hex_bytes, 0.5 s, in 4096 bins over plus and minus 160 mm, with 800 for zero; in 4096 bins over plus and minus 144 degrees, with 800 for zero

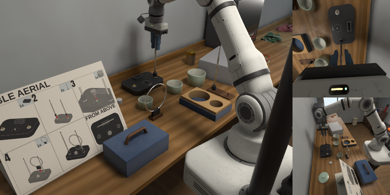R 45 455 1224, 0 100 0, -66 0 75, 21. Camera 652, 0 52 85, 100 0 0

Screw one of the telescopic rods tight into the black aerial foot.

7FF8027FD8047FC4B4CFC
